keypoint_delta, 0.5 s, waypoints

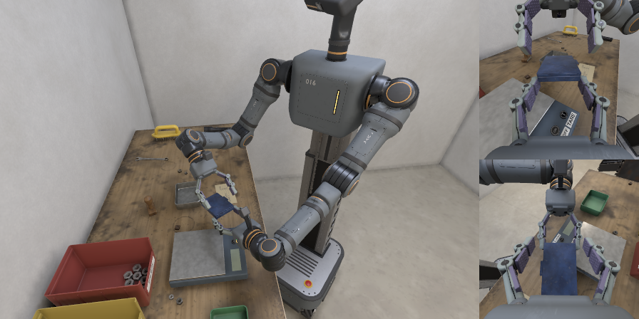R -76 590 587, 49 58 -64, -81 3 -59, 88. L -62 650 568, -57 23 79, 81 -3 59, 71. Camera 766, -2 59 80, 100 3 0

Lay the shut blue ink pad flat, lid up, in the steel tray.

R499511497497502499504503505 L500500500489500492511499508
